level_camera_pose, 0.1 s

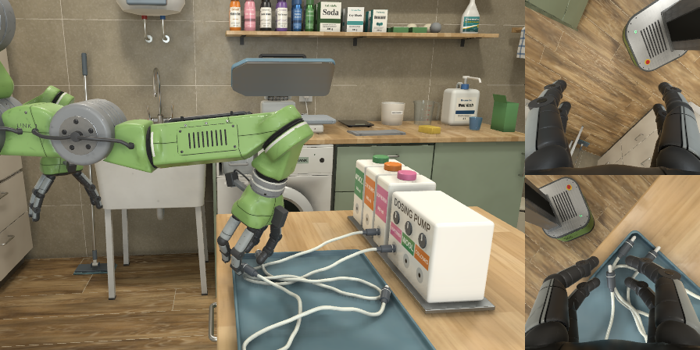R -31 353 751, -26 94 22, 66 0 75, 37, tips 19 -27 147, 18 26 147, -18 26 147, -18 -28 147. L -485 365 1051, 0 100 0, -78 0 -62, 126, tips 18 74 147, 18 -74 147, -18 -74 147, -18 74 147. Base. Camera 400, 0 26 97, 100 -1 0
R492588438474594522566500575037t500500500i500500500m500500500r500500500 L379591513500600500422500438126t500500500i500500500m500500500r500500500 B500500500

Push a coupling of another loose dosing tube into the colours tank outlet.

R495584435474594522566500575038i500501500r500501500
